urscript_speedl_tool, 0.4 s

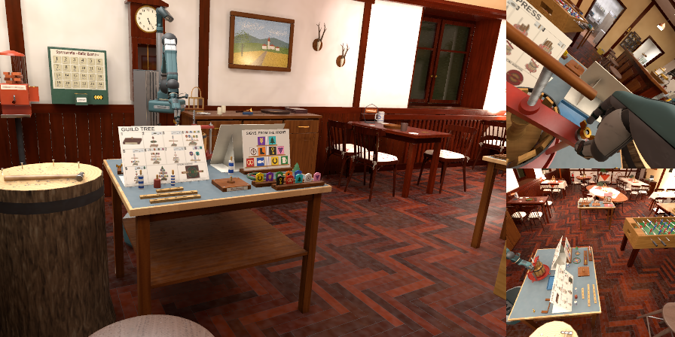R -439 293 2192, 0 100 0, 29 0 -96, 22, tips 15 21 124, 16 72 125, 6 43 73. Base. Camera 1311, 1 25 97, 100 -5 0

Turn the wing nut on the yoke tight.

speedl(in_tool([0.006, -0.012, -0.023, -0.01, 0.13, 0.17]), a=5)
rq_move(198)
set_thumb([0.000, 0.000, 0.000])
set_index([0.000, 0.000, 0.000])
set_middle([0.000, 0.000, 0.000])
set_base([0.000, 0.000, 0.000])
